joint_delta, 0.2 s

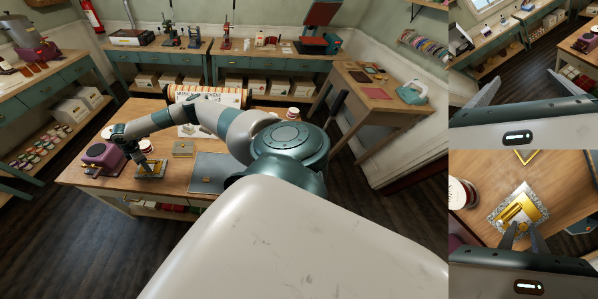R joints 67 31 -87 74 -107 76 152, 680 -224 66, 0 0 -100, -95 30 0, 36. L joints -23 71 77 142 -96 93 24, 412 507 556, 81 4 -58, -7 -99 -16, 128. Torso joints 930. Base. Head -59 51. Camera 94 -64 769, 32 -54 -78, -86 -51 0

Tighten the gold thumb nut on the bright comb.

R511500478500512487224499 B500500500 E501500
